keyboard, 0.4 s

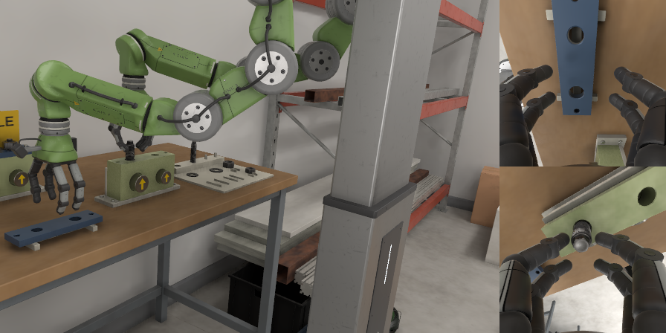R -289 278 1187, 0 100 0, 87 0 49, 28, tips 19 -22 147, 18 22 146, -18 21 147, -18 -22 147. L -392 358 942, 0 100 0, -82 0 57, 70, tips 18 44 147, 18 -42 147, -18 -42 147, -18 43 147. Base. Camera 426, 2 25 97, 100 -9 0

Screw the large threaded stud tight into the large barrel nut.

R> d7 w12 q49 x1
